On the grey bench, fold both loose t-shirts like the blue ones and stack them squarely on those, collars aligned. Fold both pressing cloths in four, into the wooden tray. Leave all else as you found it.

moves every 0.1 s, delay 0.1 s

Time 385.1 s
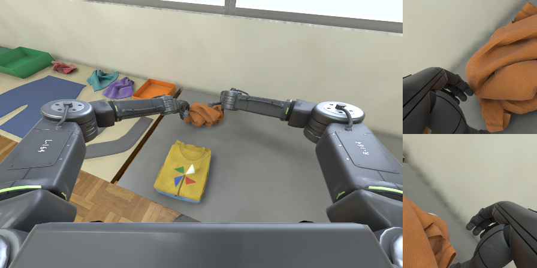C555 R528622385502597526508474596052t513507605i518572605m503572605r489573602l477574591e582566303 L478636382505599513465514407054t513494604i518427605m503427605r489427602l477425592e418565306 E500554

hold
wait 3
R501498500
hold
hold
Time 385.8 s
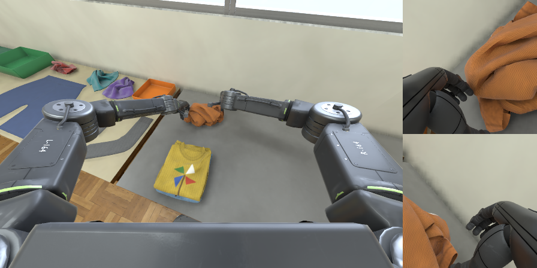C555 R528622386502597526509474596052t513507605i518572605m503572605r489573602l477574591e582566304 L478636382505599513465514407054t513494604i518427605m503427605r489427602l477425592e418565306 E500554

hold
R501500500499502500500i500499500r500499500l500499500 L500501499t500499500r500501500l500501500
R501500501497504500500t500505500i500497500m500499500r500497500l500497500 L500502498499501501500t500498500i500503500m500503500r500503500l500502500
R501501502496505500500t500502500m500498500r500498500 L499504497498503501500t500494500i500502500m500501500r500506500l500504500
R501502503494506501500t500503500r500495500l500496500 L499506497498504501500t500497500m500502500r500502500l500501500
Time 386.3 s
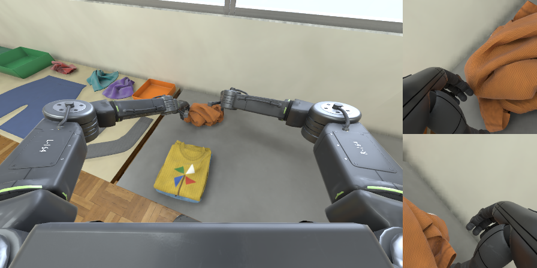C555 R528622386502597525510475596051t513508605i518571605m503572605r489572602l477573591e581566304 L478636382505599513465514407053t513493604i518428605m503428605r489428602l477427592e418565306 E500554

R502505504494507501500t500508499i500495500m500496500 L499509497497504501500t500497500i500501500r500504500l500504500
R502507504493508501500t500504500m500496500r500496500l500496500 L499511497497505501500t500493500i500505500m500503500r500504500l500505500
R502509503493509501500t500503500m500495500r500497500 L499513497497505502500t499500500i500501500m500501500r500502500l500502500
R501511501493508501500t500501500i500499500m500499500r500497500l500497500 L499514498497505502500t500495500i500503500m500502500r500503500l500503500
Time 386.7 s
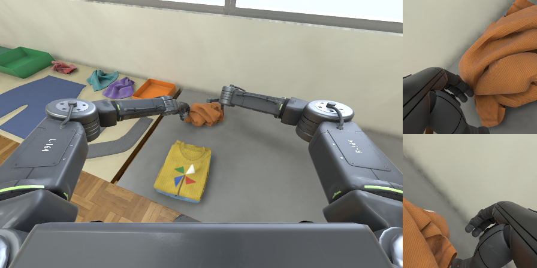C555 R529624388503599517519483597040t513514604i518565605m503568605r489567602l477568591e576567306 L477640381504600509460510409043t513487604i518432605m503431605r489434602l477433592e420565307 E500554

R500514500494506501500t500508499i500496500m500498500 L500514498t500502500m500502500r500499500l500499500
R500517499t500502500i500497500m500496500r500498500l500498500 L500513498498502501500
R500519499499502500500t500503500m500498500r500498500 L500512498499501500500
R500518499500501500500t500498500m500498500e491508500 L500510499m500501500
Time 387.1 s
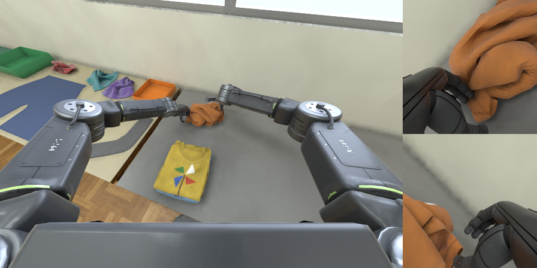C555 R529629388503599510526490596032t513518604i518562605m503564605r489564602l476565591e573569306 L477645381503600506456506410042t513487604i518433605m503433605r489434602l477432592e423567307 E500554

R500512499t500498500m500499500e493504501 L500507499
L500504498
Rm500499500
hold
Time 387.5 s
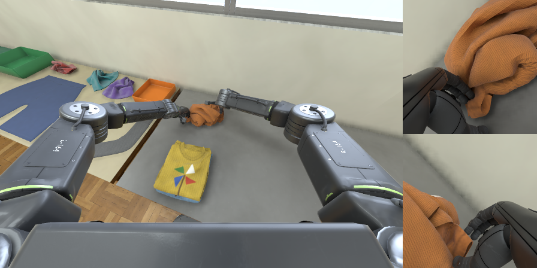C555 R529633388503599510526490596033t513517604i518562605m503563605r489563602l476565591e571570306 L477647381503600506456506410042t513488604i518434605m503433605r489433602l477432592e423568307 E500554

hold
R501500500497501501500t500502500i500499500r500496500l500496500 L501500499t500498500i500501500r500505500l500504500
R502501501494502502500t500507500i500497500m500498500r500495500l500494500 L501500500t500492500i500504500m500502500r500506500l500505500
R502502503491503503500t500501500i500500501m500499500r500497500l500497500 L502500501501500500500t501487498i500507499m500504499
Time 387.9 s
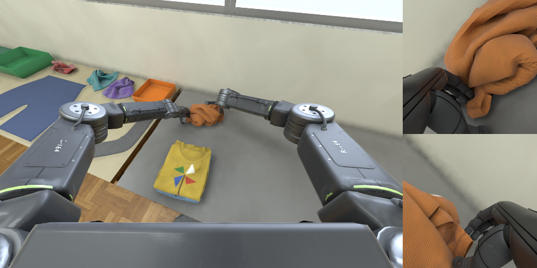C555 R529633388502600507527492596031t513518604i518561605m503562605r489560602l476562591e571570307 L477647381503600506456506410040t513486604i518434605m503434605r489437602l477435592e423568307 E500554

R503503504488504504500t500506499i500497499m500497499r500496500l500496500 L501500501t501488498i500507499l500503500
R503503505487504504500t500499500i500499500m500498500r500501500l500501500 L501500501502500499500t501486497i500509498m500506499r500503500l500504500
R503503504486504504500i500498500m500498500 L501500501t501488498i500509499m500506500r500504500l500504500
R502502503488504503500t500501500i500499500m500500501r500498500l501497500 L501500501502500499500t500491498i500508499m500505500r500504500l500504500
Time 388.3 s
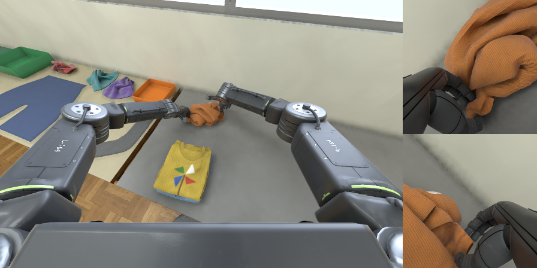C555 R530635389497600493531507595026t513520604i518559605m503559605r489559602l476560591e565570308 L478647382504600507456508411016t514470602i518443604m503440604r489441602l477440592e424569307 E500554

R502502502490504503500t500501500m500499500r500498500l501498500 L501499501t500493498i500507499m500505499r500505500l500504500
Rt500502500i500499500r500495500l500495500 L501499501502500499500t500495498i500506499m500505499r500505500l500505500
R501500499497501501500t500507499i500496499m500498499r500498500l500499500 L502499501502500499500t500496499r500504500
Rt500503500i500497500m500496500l500499500 L502500500503500499500t500496499i499504499m500503500r500503500l500504500
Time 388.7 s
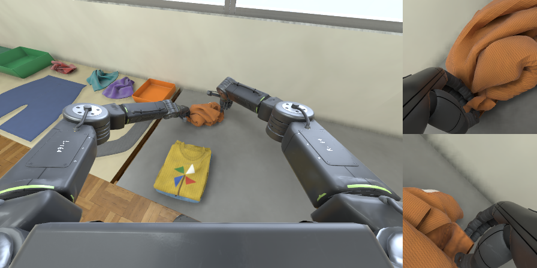C555 R531636390494599484534517592024t513522604i518558605m504559605r489555602l477557591e559570309 L478647383505599509456510411004t514464600i518449604m503445603r489446602l477444592e424569307 E500554

Rt500502500i500499500m500499500r500498500l500498500 L502500500503500499500i499504499m500502500r500503500
Rt500498501i500501501m500499501 L501500500503500499500t500496499i500505499m500503500l500503500
Rt500502501i500497501m500496501r500496500l500496500 L501499501504500498500t500495499r500502500
Ri500496500m500495500 Li500505499r500502500
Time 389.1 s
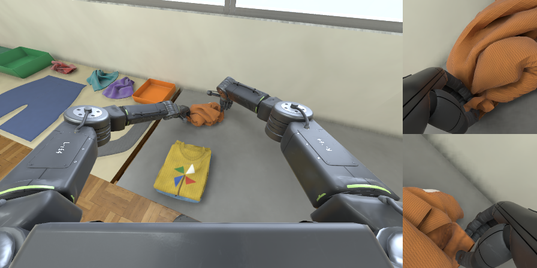C555 R531636390494599484534517592020t513524604i518556605m504557605r489553602l477555591e559570309 L479647384506599512456513411002t514464600i517450604m503448604r489449602l477448592e424570307 E500554

Rt500504500i500494500m500494500r500496500l500496500 L501500499503500499500t500494498i500506498m500502500r500502500l500502500
Rt500504500r500497500l500496500 L501500498502500499500i499507498m500503500r500502500
Rt500508498i500496499m500498499r500496500l500496500 Lt500494498l500502500
Rt501514495i500492497m500496498r500496500l500496500 L500500498502500499500r500501500
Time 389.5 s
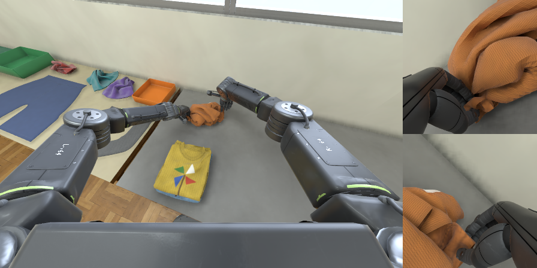C555 R531636390494599484534517592009t513529605i518550606m504550606r489549602l477550591e559570309 L479647384507599515456517412001t514463601i517449604m503450604r489452602l477450592e423572306 E500554

Rt502517493i500490496m500495497r500496500l500497500 Lt501493497i500508498m500502499r500501500l500501500
Rm500496499 Lr500502500l500501500
Rt501511496i499493498 Lt501492497m500503499
Li500508497l500501500
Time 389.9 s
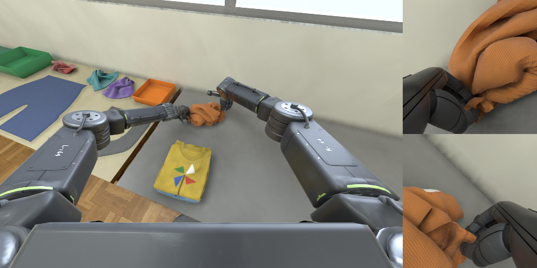C555 R531636390494599484534517592000t513536602i518547604m503547604r489544602l477546591e559570309 L479647384508598517457518412001t514463601i517450605m503451604r489454603l476451592e422573305 E500554

Rm500498499l500499500
Rt502511495i499492497m500497499r500499500l500498500 Li500509497l500501500
Rm500496499
hold
Ri500491497r500499500 Lt500491497r500501500
Rt502512495 Li499509497
Lm501503499l500501500
Rr500499500
Rl500499500 Li499510497
Lt500491496
hold
Lm500504499r500501500
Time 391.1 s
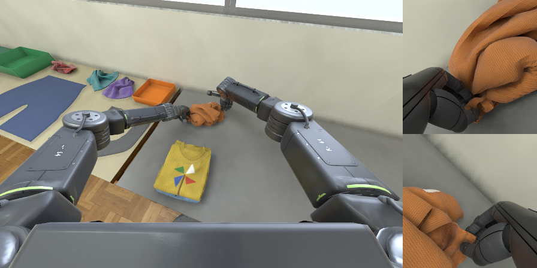C555 R531636390494599484534517592000t513537603i518547605m503546605r489542602l476543591e559570309 L479647384508598517457518412000t514463602i517450605m504452605r489456602l476454592e422573305 E500554

hold
R500499498
Lt501490496l501501500
Li500510497
R502498497501499500500 L500499499
R505496496502498500500 L500498499
R507494496503495500500 L499496499501500500500i499511496r500501500
R510493495504494499500 L499494498t500489495
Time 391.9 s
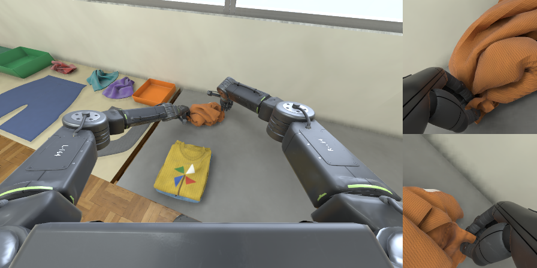C555 R531635390494599485533516593000t513537603i518547605m503546605r489542602l476543591e561570309 L479647384508598517457518412000t514464602i518450606m504452605r489456602l477454592e422573305 E500554

R511492494505492499500 L499492498502500499500
R513491492505491499500 L499491498
R515489491506490499500 L498490498502499499500
R516489490507490499500 L498490498
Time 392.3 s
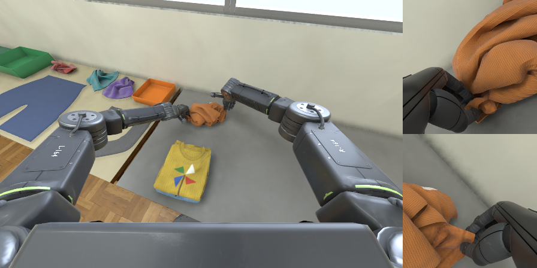C555 R534633388497599490526511596000t513537603i518547605m503546605r489542602l476543591e570569307 L478645384509598518457520412000t514463602i517450606m504452605r489457602l477454592e420573304 E500554

R517489490507489499500e532493491 L498489498502499499500
R518490489507489499500 L498488498
R519490489506489499500 L499488498502500499500
R519491489505490500500 L499488498502500499500
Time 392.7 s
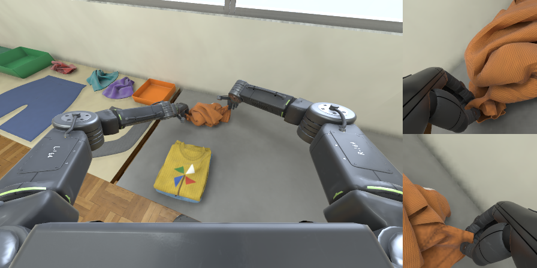C555 R540630386499600497514503599000t513537602i518547605m503546605r489542602l476543591e581567304 L477642384509598520458522412000t514463602i517450606m504452605r489457602l477454592e418572304 E500554

R520491489504491500500 L499487498
R520491488504492500500 L499487498
R521491488504492500500 L500487498
R521491487504492501500 L500487498499500500500e499488503
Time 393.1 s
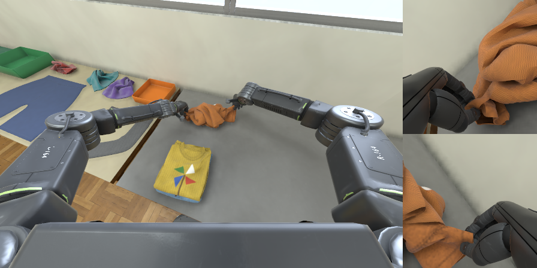C555 R546627383500600503503497600000t513537602i518547605m503546605r489542602l476543591e591566299 L477638384510597521458524412000t514463602i517450606m504452605r489457602l477454592e415571303 E500554

R521491487504492501500 L500486498e500487504
R521492486504492501500 L499487498
R521493486504492500500 L499487498499500501500
R520493486503492500500 L499488498
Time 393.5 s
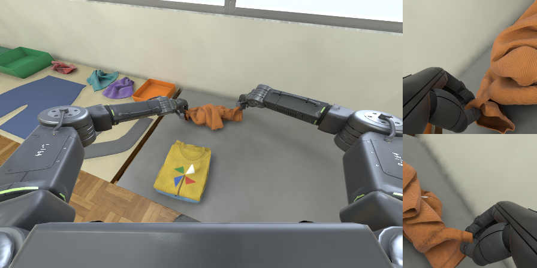C555 R553624379499600508494492599000t513537602i518547605m503546605r489542602l476543591e600564293 L477633384510597521458523412000t514463602i517450606m504452605r489457602l477454592e414567304 E500554

R519494487503493500500 L500487498
R518494487503493501500 L500488498
R517495487503493501500 L500488498499500500500
R516495487503494501500 L499489499
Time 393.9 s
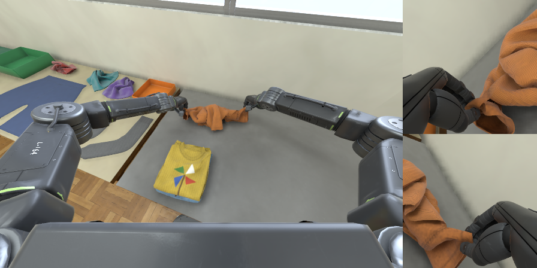C555 R559622375498599512485488598000t513537602i518547605m503546605r489542602l476543591e607563287 L477630383509598520458522412000t514463602i517450606m504452605r489457602l477454592e413565304 E500554

R515496488503494500500 L500490498
R514497489503495500500 L499491498
R512497490502495500500 L499492498
R510498491502496500500 L499493499
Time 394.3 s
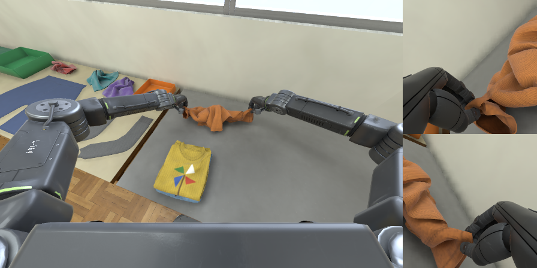C555 R565621371497599515479484596000t513537602i518547605m503546605r489542602l476543591e612562281 L477627383509598519458521412000t514463602i517450606m504452605r489457602l477454592e413562304 E500554

R507498493 L499495499
hold
hold
hold
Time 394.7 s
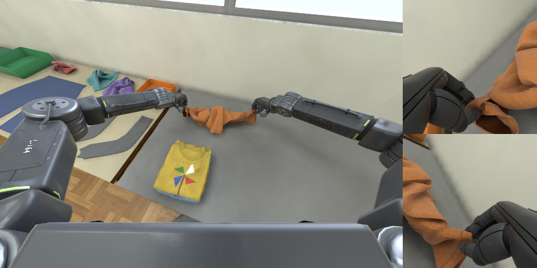C555 R568621369496598517475483595000t513537602i518547605m503546605r489542602l476543591e614561278 L477625383509598519458521412000t514463602i517450606m504452605r489457602l477454592e412561304 E500554

R500499499 L500499499
Re499497502
hold
hold
hold
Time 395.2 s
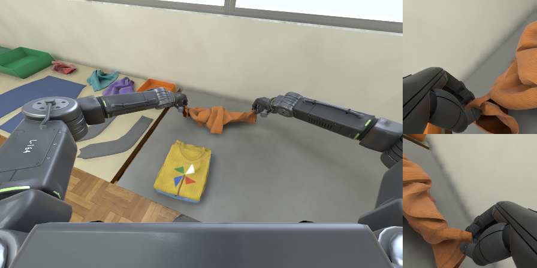C555 R568621369496599517475483595000t513537602i518547605m503546605r489542602l476543591e614560278 L477625383509598519458521412000t514463602i517450606m504452605r489457602l477454592e412561304 E500554

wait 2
R499499499 L499499498
R498499499
L498499499
hold
R499499499 L499499499
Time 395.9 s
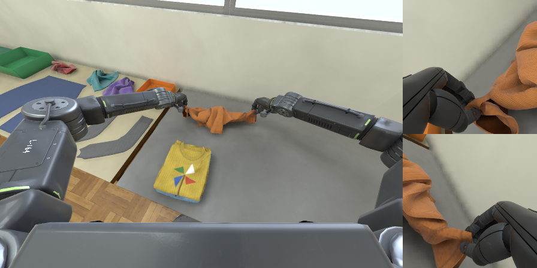C555 R568621369496599517475483595000t513537602i518547605m503546605r489542602l476543591e614560278 L477625383509598519458521412000t514463602i517450606m504452605r489457602l477454592e412561304 E500554

hold
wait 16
B500499500
B497495500
B492486500
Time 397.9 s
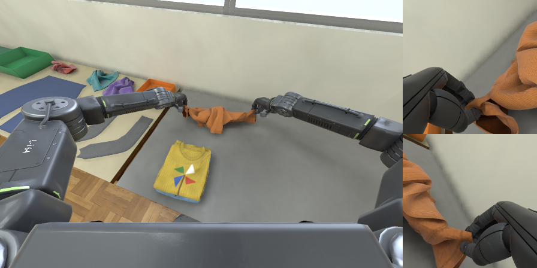C555 R568621369496599517475483595000t513537602i518547605m503546605r489542602l476543591e614560278 L477625383509598519458521412000t514463602i517450606m504452605r489457602l477454592e412561304 E500554

B487476500
L503497497500500501500 B483467501
L504498497 B478459501
B475452500
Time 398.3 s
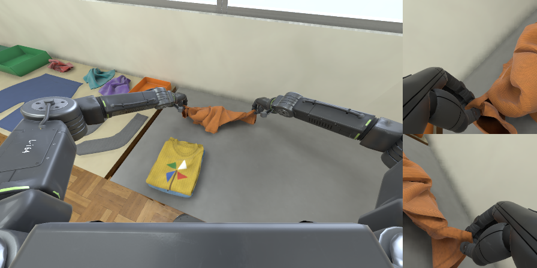C555 R568621369496599517475483595000t513537602i518547605m503546605r489542602l476543591e615560278 L477625383509598519458521412000t514463602i517450606m504452605r489457602l477454592e413561304 E500554

B472446500
B470442501
B468440501
B468439500
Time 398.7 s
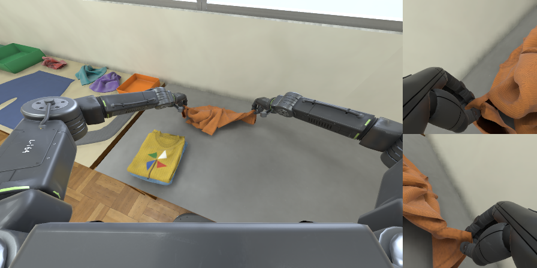C555 R568621369496599517475483595000t513537602i518547605m503546605r489542602l476543591e611560280 L477625383509598519458521412000t514463602i517450606m504452605r489457602l477454592e409561306 E500554

B468440500
B470443501
B472447501
B475452500
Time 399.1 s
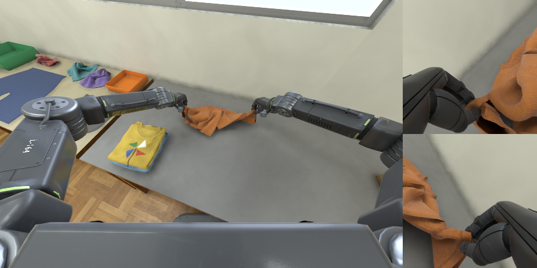C555 R567621370496598517475483595000t513537602i518547605m503546605r489542602l476543591e610561280 L476625384509598519458521412000t514463602i517450606m504452605r489457602l477454592e409561306 E500554

B478459500
B483467500
B487476501
B492486500
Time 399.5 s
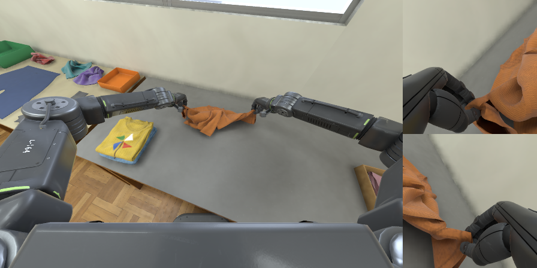C554 R567621370496598517475483595000t513537602i518547605m503546605r489542602l476543591e611561280 L476625384509598519458521412000t514463602i517450606m504452605r489457602l477454592e410561306 E500554

hold
hold
hold
hold
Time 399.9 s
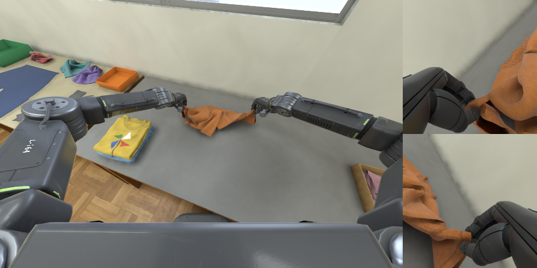C555 R567621370496599517475483595000t513537602i518547605m503546605r489542602l476543591e614561279 L476625384509598519458521412000t514463602i517450606m504452605r489457602l477454592e413561304 E500554

hold
L501498498
hold
hold
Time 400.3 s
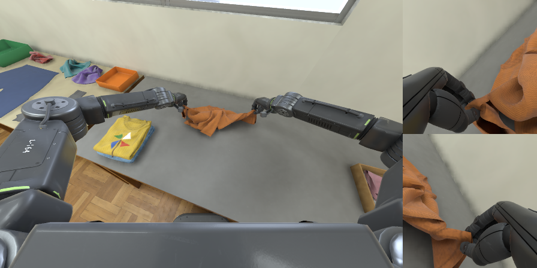C555 R567621369496598517475483595000t513537602i518547605m503546605r489542602l476543591e614560279 L477625383509598519458521412000t514463602i517450606m504452605r489457602l477454592e412561304 E500554

hold
hold
hold
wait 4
R499497499 L498497498
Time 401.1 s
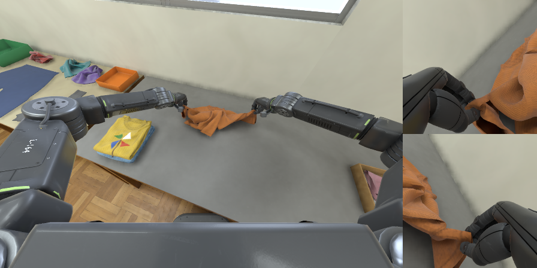C555 R568621369496599517475483595000t513537602i518547605m503546605r489542602l476543591e614560278 L477625383509598519458521412000t514463602i517450606m504452605r489457602l477454592e412561304 E500554

R499494499500499500500 L496494497
R499491499 L494491496
R499490498500498500500 L493488494499501500500
R498488498500498500500 L493487494
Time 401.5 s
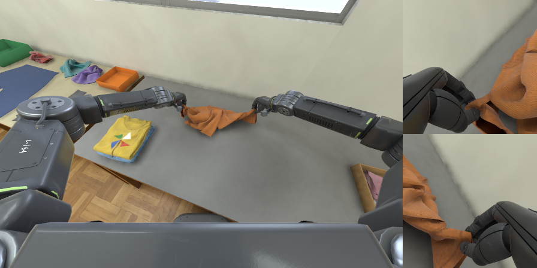C555 R567619369496599517474483595000t513537602i518547605m503546605r489542602l476543591e614560278 L475623383509598519458521412000t514463602i517450606m504452605r489457602l477454592e411560304 E500554

R498487498500497500500 L491485494
R498486498499497500500 L491485493
R498485498 L490483493499501501500
R498484498499497500500 L489482493
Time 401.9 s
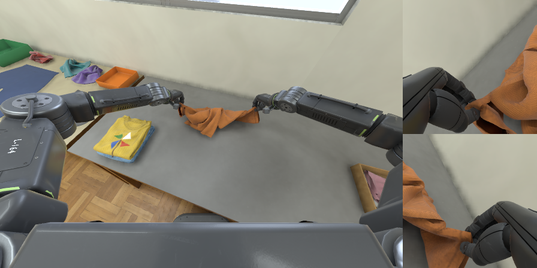C555 R567615369495599516472483594000t513537602i518547605m503546605r489542602l476543591e615558278 L473618381509598518457520412000t514463602i517450606m504452605r489457602l477454592e408557303 E500554

R498483499500497500500 L489481492
R498482499500497500500 L488480492499501500500
R498482498500497500500 L488480492
R498481498500496500500 L487480492499501500500
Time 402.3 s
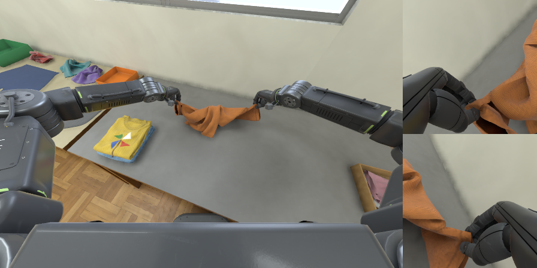C555 R566610369495599515469484594000t513537602i518547605m503546605r489542602l476543591e615556278 L469612379508598517456519412000t514463602i517450606m504452605r489457602l477454592e404553300 E500554

R498481498500496500500e500495501 L488480491499502500500e490485493
R498481498499496500500e500491501 L487479492
R498481499499497500500 L488479491499501501500
R498481499499497500500 L487479492498501501500
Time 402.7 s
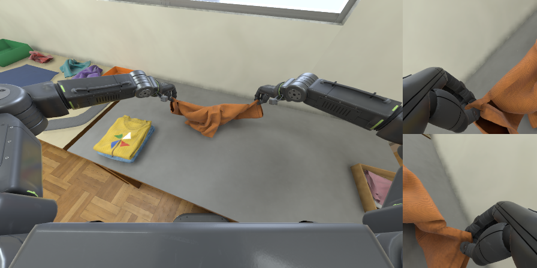C555 R566604369494599515465484592000t513537602i518547605m503546605r489542602l476543591e616554277 L465606377508598516455518413000t514463602i517450606m504452605r489457602l477454592e400549298 E500554

R498481499500497500500 L488480491
R498482498500497500500 L488480492
R498482498500497499500 L489481492499501500500
R498483498499497500500 L489481493
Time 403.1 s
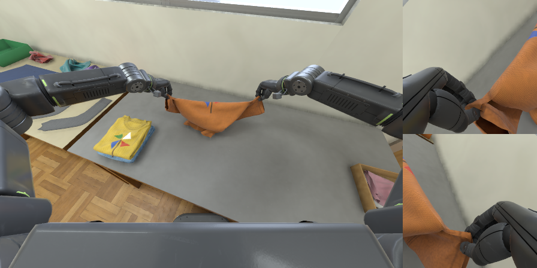C555 R566598369494599514461485591000t513537602i518547605m503546605r489542602l476543591e616551277 L461599374508599514454516413000t514463602i517450606m504452605r489457602l477454592e396545295 E500554

R498484498499497500500 L489482493499501501500
R499485499500497500500 L490483493499501501500
R499485499500497500500 L491484493
R499487499 L492485494499501500500
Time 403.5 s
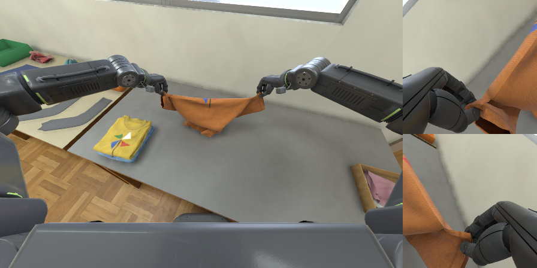C555 R565593369494599513458485590000t513537602i518547605m503546605r489542602l476543591e616549277 L458593372507599513453515413000t514463602i517450606m504452605r489457602l477454592e393542291 E500554

R499488498500498500500 L492487494
R499490498500498500500 L493488495499501500500
R499491498 L494490495
R499493499
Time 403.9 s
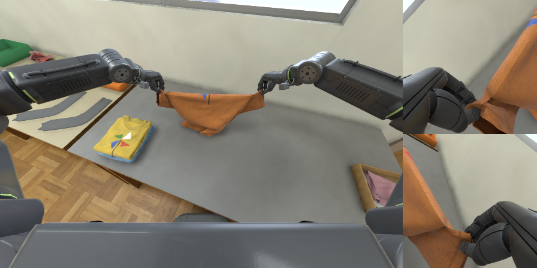C555 R565590368493599513456486589000t513537602i518547605m503546605r489542602l476543591e616549277 L455590371507599512452514414000t514463602i517450606m504452605r489457602l477454592e391541290 E500554

hold
hold
R500499499
hold
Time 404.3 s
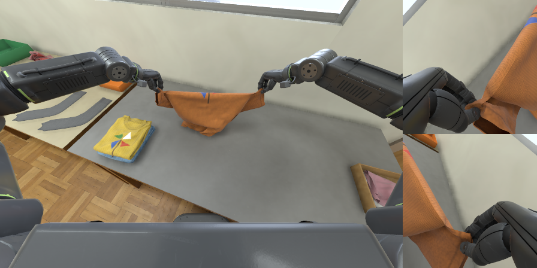C555 R565588368493599513456486589000t513537602i518547605m503546605r489542602l476543591e616548277 L455589371507599512452514414000t514463602i517450606m504452605r489457602l477454592e391540289 E500554

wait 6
R500499498
L499498499
R500496498e499495502 L499496499e502495502
R500491499e499490502 L500490499e502490502
R500484499e498483502 L500484499e502483502
